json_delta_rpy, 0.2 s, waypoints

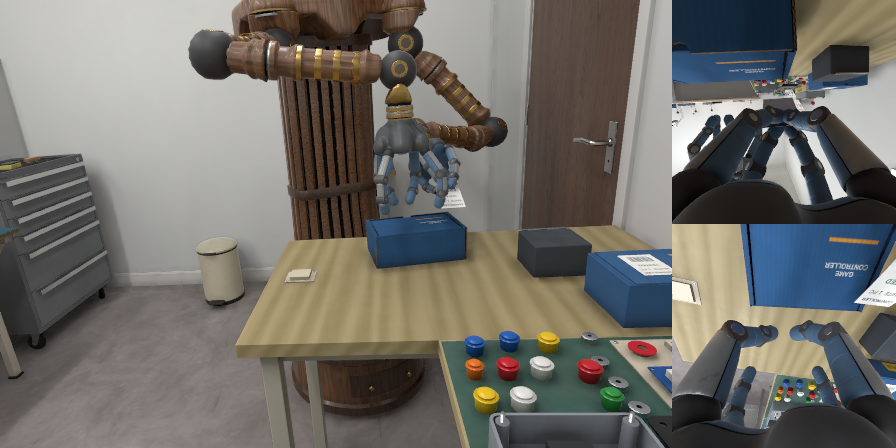R 684 -159 180, 6 -2 -100, 87 49 5, 90, tips 0 -25 179, 25 0 179, 0 85 179, -84 0 179. L 613 18 167, 87 -24 -43, -8 80 -60, 0, tips 0 9 178, 9 -1 179, -1 -10 177, -10 0 178. Base. Camera 1510 -674 440, -88 36 -31, 40 91 -8

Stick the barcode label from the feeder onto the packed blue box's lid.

{"right": {"position": {"x": 0.1, "y": 0.1, "z": -0.2}, "thumb": {"thumb_x": 0.0, "thumb_y": 0.2, "thumb_z": -0.6}, "index": {"index_x": -0.1, "index_y": 0.0, "index_z": 0.0}, "middle": {"middle_x": 0.0, "middle_y": -0.8, "middle_z": 0.0}, "ring": {"ring_x": 0.8, "ring_y": 0.0, "ring_z": 0.0}}, "left": {"position": {"x": -33.8, "y": -39.7, "z": 2.2}, "rotation": {"roll": 0.5, "pitch": 0.2, "yaw": 1.5}, "thumb": {"thumb_x": 0.0, "thumb_y": -18.1, "thumb_z": -12.1}, "index": {"index_x": -28.1, "index_y": 1.0, "index_z": -20.1}, "middle": {"middle_x": 1.0, "middle_y": 23.1, "middle_z": -16.1}, "ring": {"ring_x": 27.1, "ring_y": 0.0, "ring_z": -19.1}}, "base": {"forward": -0.2, "left": 0.1, "turn_left": 0.0}}
